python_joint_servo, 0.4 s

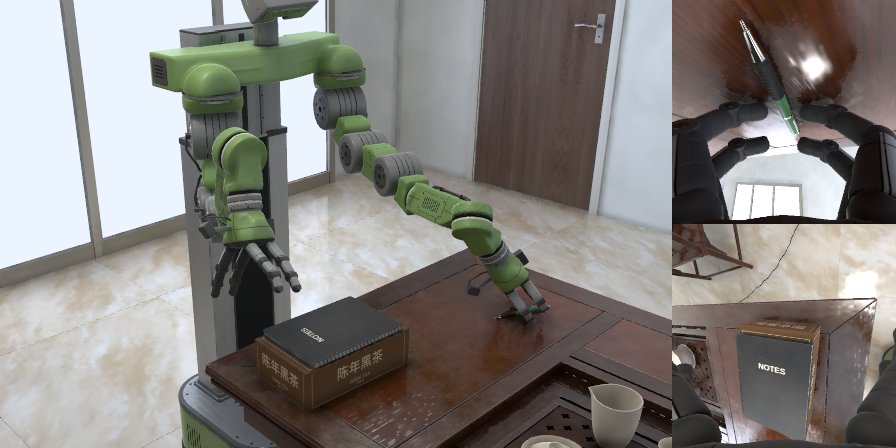R joints 29 14 75 51 117 152 -89, 557 -458 165, 37 -20 -91, -92 2 -38, 126, tips 18 -101 127, 18 102 129, -18 101 129, -18 -100 130. L joints -19 60 15 20 114 103 132, 757 113 11, 33 47 -82, -82 57 0, 26, tips 18 20 130, 18 -22 130, -18 -21 130, -18 21 130. Torso joints 490. Camera 1508 -1163 769, -68 64 -37, 69 73 0
right.servo_j([0.501, 0.236, 1.317, 0.882, 2.039, 2.648, -1.547])
right.gripper.move(0.126)
right.move_thumb(0.018, -0.101, 0.127)
right.move_index(0.018, 0.102, 0.129)
right.move_middle(-0.018, 0.101, 0.129)
right.move_ring(-0.018, -0.100, 0.130)
left.servo_j([-0.328, 1.053, 0.265, 0.347, 1.998, 1.792, 2.299])
left.gripper.move(0.026)
left.move_thumb(0.018, 0.020, 0.130)
left.move_index(0.018, -0.022, 0.130)
left.move_middle(-0.018, -0.021, 0.130)
left.move_ring(-0.018, 0.021, 0.130)
torso.move(0.490)

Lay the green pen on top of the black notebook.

right.servo_j([0.501, 0.237, 1.316, 0.882, 2.039, 2.648, -1.547])
right.move_thumb(0.018, -0.102, 0.127)
right.move_middle(-0.018, 0.102, 0.129)
right.move_ring(-0.018, -0.103, 0.129)
left.servo_j([-0.328, 1.053, 0.263, 0.346, 1.997, 1.792, 2.299])
left.gripper.move(0.017)
left.move_thumb(0.018, 0.018, 0.130)
left.move_index(0.018, -0.016, 0.131)
left.move_middle(-0.018, -0.014, 0.131)
left.move_ring(-0.018, 0.014, 0.131)
